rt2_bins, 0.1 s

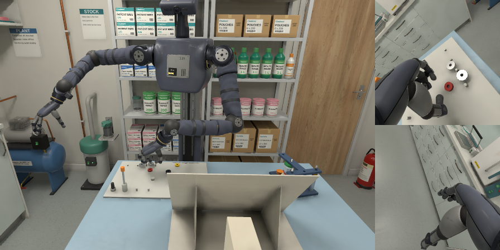R 475 -542 185, 0 0 -100, 91 -42 0, 96, tips 15 -12 123, 21 106 124, 4 106 125, -13 107 122, -28 104 102. L 405 -27 52, 0 0 -100, -32 95 0, 20, tips 16 -23 107, 17 -72 108, 6 -44 74, -10 -40 66, -21 -39 60. Base. Camera 1217 436 615, -88 -30 -37, -33 94 1

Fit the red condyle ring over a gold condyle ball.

0 128 128 128 128 128 128 0 128 128 128 128 128 128 128 128 128 128 128 128 128 128 128 128 126 124 128 127 126 201 128 128 128 128 128 128 128 128 128 128 128 128 128 128 128 128 128 128
